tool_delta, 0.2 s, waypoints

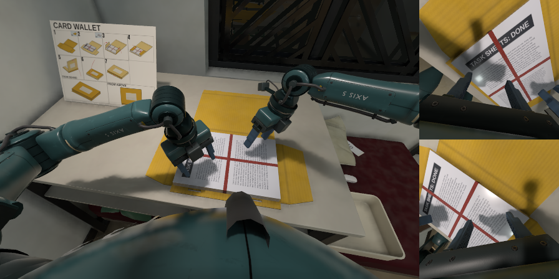R 146 421 363, -27 96 -2, 78 23 58, 73. L -30 418 272, 23 97 3, 82 -21 53, 73. Base. Head 9 49. Camera 486, 0 76 65, 100 0 0

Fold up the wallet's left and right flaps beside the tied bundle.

R411533484485499551500 L587460490513497559500 B500499500 E501499
